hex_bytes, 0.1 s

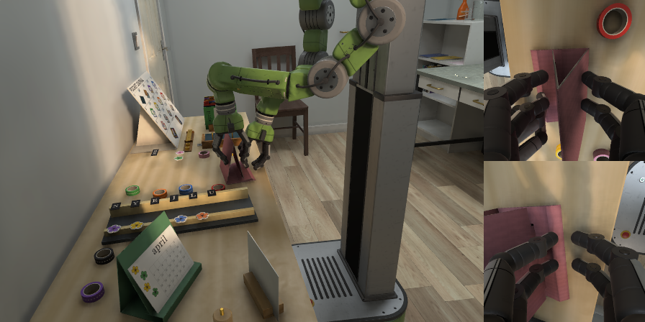R -2 484 1088, -33 94 -5, 93 33 13, 14, tips 19 -14 146, 18 16 147, -18 16 147, -18 -16 147. L -55 428 1019, 7 100 1, -99 7 -13, 36, tips 18 26 146, 18 -26 147, -18 -26 146, -18 28 146. Base. Camera 503, -3 40 92, 100 7 0

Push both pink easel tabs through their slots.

7FF8037FD800800800E1680080080080080080080080080080080C8088018158197C77FD7FCB658008008008008008008008008008007EB803800800800
